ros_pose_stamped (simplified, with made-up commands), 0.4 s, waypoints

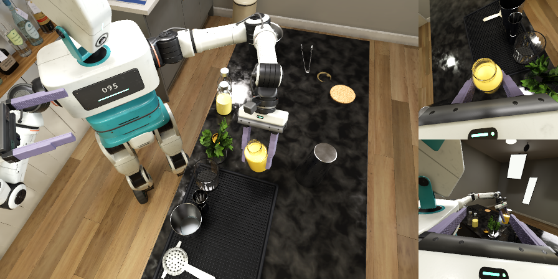R 297 -107 372, 7 99 -7, 100 -7 -4, 128. L 531 311 140, 44 -30 -85, -78 -60 -19, 65. Camera 777 64 834, -47 19 -86, 45 89 -5
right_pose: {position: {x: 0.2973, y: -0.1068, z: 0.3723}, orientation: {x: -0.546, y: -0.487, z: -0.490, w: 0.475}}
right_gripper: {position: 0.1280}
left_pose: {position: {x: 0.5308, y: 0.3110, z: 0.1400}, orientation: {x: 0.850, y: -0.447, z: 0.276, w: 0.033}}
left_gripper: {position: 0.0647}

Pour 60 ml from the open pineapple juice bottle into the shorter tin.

right_pose: {position: {x: 0.2968, y: -0.1071, z: 0.3724}, orientation: {x: -0.545, y: -0.488, z: -0.490, w: 0.475}}
left_pose: {position: {x: 0.5745, y: 0.2264, z: 0.1656}, orientation: {x: 0.804, y: -0.537, z: 0.255, w: 0.024}}
left_gripper: {position: 0.0492}
